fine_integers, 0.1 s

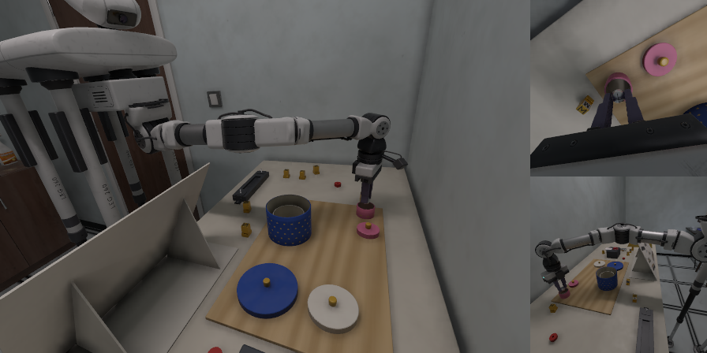R 896 134 73, -1 0 -100, -26 -96 0, 22. Base. Camera 874 -580 461, -37 84 -40, 93 37 -9
89602,13364,7314,31111,-4184,-128,2215,0,0,0

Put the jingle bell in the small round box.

89691,13318,6814,31112,-4188,-128,0,-12,-3,0
